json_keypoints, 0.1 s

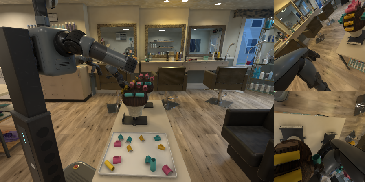R 496 -256 261, 10 -92 -39, 52 38 -76, 17, tips 16 29 123, 25 64 125, 6 61 125, -13 42 57. L 506 128 332, 0 0 -100, -100 0 0, 96, tips 17 13 122, 29 -106 123, 6 -107 125, -18 -107 121. Base. Camera -381 -857 568, 82 49 -30, 51 -86 -1
{"right": {"points": [484.0, -146.3, 308.0, 486.7, -263.2, 275.5, 506.0, -249.0, 247.0], "thumb": [16.4, 28.6, 122.8], "index": [25.0, 63.5, 124.6], "middle": [5.6, 61.1, 124.6], "ring": [-13.5, 42.2, 56.9]}, "left": {"points": [505.9, 128.2, 451.9, 447.9, 128.2, 332.0, 563.9, 128.2, 331.9], "thumb": [16.9, 12.6, 122.0], "index": [29.1, -106.0, 123.5], "middle": [5.6, -106.9, 124.6], "ring": [-18.0, -107.0, 121.0]}, "base": [0.0, 0.0, 0.000]}

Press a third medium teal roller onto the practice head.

{"right": {"points": [480.1, -151.6, 305.2, 486.4, -265.5, 266.3, 498.0, -256.7, 249.0], "thumb": [23.6, 65.7, 105.8], "index": [23.0, 43.0, 116.4], "middle": [5.6, 41.8, 114.1], "ring": [-13.4, 42.6, 56.4]}, "left": {"points": [505.9, 128.3, 451.9, 448.0, 128.3, 331.8, 564.0, 128.3, 331.9]}}
